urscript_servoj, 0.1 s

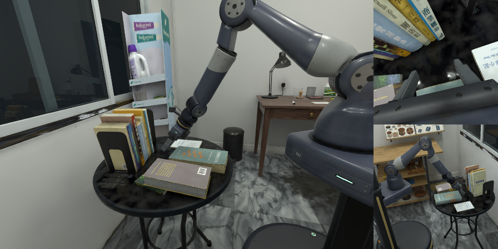R joints 45 63 86 -54 -9 46, 498 -397 69, 50 -33 -80, -56 -83 -1, 76. Torso joints 501. Base. Camera 589 306 390, -24 -92 -31, -96 26 -4
servoj([0.7824, 1.0916, 1.5020, -0.9506, -0.1500, 0.7998])
rq_move(79)
set_torso([0.501])
set_base([0.000, 0.000, 0.0000])

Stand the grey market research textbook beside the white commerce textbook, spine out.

servoj([0.7891, 1.1313, 1.5006, -0.7922, -0.1779, 0.6329])
set_base([0.000, 0.000, -0.0002])
